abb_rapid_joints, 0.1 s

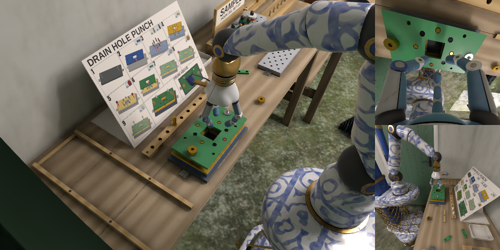R joints -33 12 -37 116 8 55 100, 435 -4 102, 0 -1 -100, -31 -95 1, 40, tips 0 -28 147, 24 14 147, -24 14 146. Torso joints 439. Base. Camera 166 562 768, 37 -56 -75, -82 -57 2
MoveAbsJ [-33.3,11.6,-37.4,116.1,8.0,55.0,99.9], vmax, fine, tool0;
g_MoveTo 39.6;
Set_thumb [0.0,-27.7,146.8];
Set_index [24.2,13.6,146.8];
Set_middle [-24.2,14.0,146.3];
Set_torso [439.1];
Set_base [0.0,0.0,0.0];

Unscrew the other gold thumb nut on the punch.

MoveAbsJ [-40.6,13.3,-37.9,114.3,9.9,55.6,128.4], vmax, fine, tool0;
Set_thumb [0.0,-27.8,146.7];
Set_index [24.3,13.7,146.7];
Set_middle [-24.7,14.6,146.3];
Set_base [0.1,0.1,0.0];
